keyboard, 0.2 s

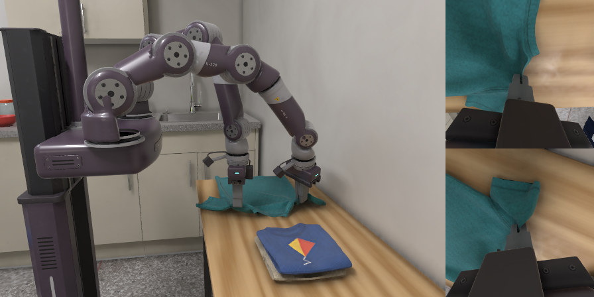R 242 381 925, 8 95 29, 62 18 -76, 3. L 40 379 885, 0 100 0, -12 0 -99, 2. Base. Camera 421, 0 23 97, 100 1 0

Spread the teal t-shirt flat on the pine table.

R> d4 f6 s25 k2 x3 L> d3 f6 s26 x2
